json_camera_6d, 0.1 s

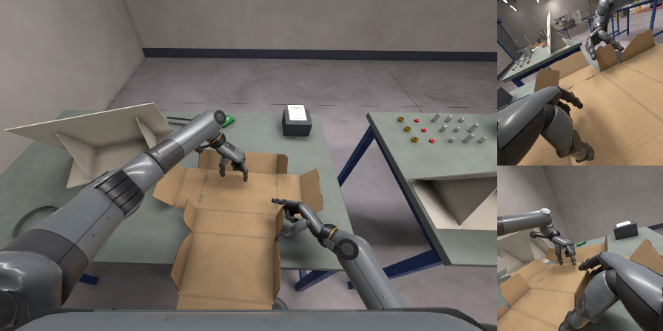R 93 167 624, -86 26 45, 1 -85 52, 68, tips 17 -11 123, 29 104 124, 6 44 75, -13 41 66. L -57 37 763, -4 80 60, -99 -9 5, 48, tips 12 -5 124, 28 -94 125, 6 -44 75, -13 -40 67. Base. Head 0 52. Camera 658, 0 -61 -79
{"right": {"position": [0.093, 0.167, 0.624], "rotation": [-0.517, -0.450, -0.728, 0.014, -0.855, 0.519], "gripper": 0.068, "thumb": [0.017, -0.011, 0.123], "index": [0.029, 0.104, 0.124], "middle": [0.006, 0.044, 0.075], "ring": [-0.013, 0.041, 0.066]}, "left": {"position": [-0.057, 0.037, 0.763], "rotation": [-0.098, 0.591, -0.800, -0.994, -0.094, 0.052], "gripper": 0.048, "thumb": [0.012, -0.005, 0.124], "index": [0.028, -0.094, 0.125], "middle": [0.006, -0.044, 0.075], "ring": [-0.013, -0.040, 0.067]}, "base": [0.000, 0.000, 0.000], "head": [-0.001, 0.908]}

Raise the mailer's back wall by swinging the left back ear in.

{"right": {"position": [0.084, 0.170, 0.629], "rotation": [-0.518, -0.450, -0.728, 0.015, -0.855, 0.518], "gripper": 0.068, "thumb": [0.017, -0.012, 0.122], "index": [0.029, 0.103, 0.124], "middle": [0.006, 0.044, 0.075], "ring": [-0.013, 0.041, 0.067]}, "left": {"position": [-0.086, 0.038, 0.764], "rotation": [-0.099, 0.614, -0.783, -0.994, -0.090, 0.055], "gripper": 0.053, "thumb": [0.016, 0.001, 0.124], "index": [0.028, -0.094, 0.125], "middle": [0.006, -0.044, 0.074], "ring": [-0.013, -0.040, 0.066]}, "base": [0.000, 0.000, 0.000], "head": [-0.001, 0.908]}
